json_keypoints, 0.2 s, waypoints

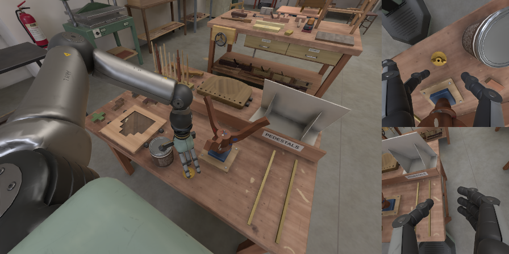R 503 -368 1125, 70 9 -71, -3 -99 -15, 48, tips 0 -33 145, 23 32 147, 0 32 147, -23 32 147. L 422 279 919, 1 1 -100, 52 86 1, 63, tips 0 42 145, 23 -97 134, 0 -39 147, -23 -99 133. Base. Head 33 48. Camera 120 43 1522, 56 37 -74, 55 -84 0
{"right": {"points": [418.8, -378.7, 1209.5, 503.9, -334.4, 1129.8, 502.1, -401.4, 1119.5], "thumb": [0.0, -33.2, 144.8], "index": [23.0, 32.4, 146.8], "middle": [0.0, 32.2, 146.6], "ring": [-23.0, 32.3, 146.7]}, "left": {"points": [421.4, 278.3, 1039.3, 444.0, 314.7, 919.7, 401.0, 243.6, 918.8], "thumb": [0.0, 41.6, 144.9], "index": [23.0, -97.4, 133.6], "middle": [0.0, -39.3, 146.7], "ring": [-23.0, -98.6, 132.7]}, "base": [0.0, 0.0, 0.000], "head": [0.578, 0.829]}

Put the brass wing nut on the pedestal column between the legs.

{"right": {"points": [418.7, -378.8, 1209.7, 503.9, -334.1, 1130.4, 502.2, -401.7, 1119.9], "thumb": [0.0, -33.9, 145.6], "index": [23.0, 32.3, 146.9], "middle": [0.0, 32.1, 147.0], "ring": [-23.0, 32.1, 147.0]}, "left": {"points": [420.9, 260.0, 998.8, 443.7, 296.2, 879.3, 400.7, 225.2, 878.4], "thumb": [0.0, 40.8, 144.8], "index": [23.0, -102.2, 129.1], "middle": [0.0, -39.7, 146.8], "ring": [-23.0, -103.4, 128.0]}, "base": [-0.1, -0.1, 0.000]}
